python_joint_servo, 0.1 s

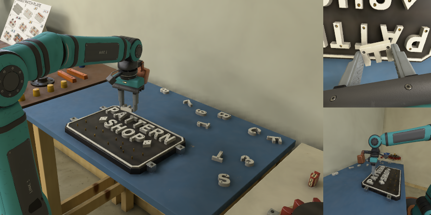R joints 7 -10 112 0 77 -1, 551 -63 70, 1 0 -100, 11 99 0, 46. Camera -516 -557 652, 85 29 -44, 34 -94 4
arm.servo_j([0.126, -0.166, 1.962, -0.002, 1.337, -0.012])
arm.gripper.move(0.046)

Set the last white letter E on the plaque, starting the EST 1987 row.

arm.servo_j([0.061, -0.225, 2.014, 0.000, 1.348, 0.554])
arm.gripper.move(0.037)
